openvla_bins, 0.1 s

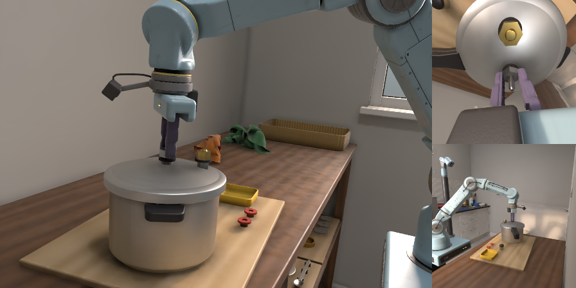R -82 2 642, -9 97 22, 34 24 -91, 22. Camera 335, 8 -97 -21

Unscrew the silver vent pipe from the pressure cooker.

127 128 128 130 100 122 0
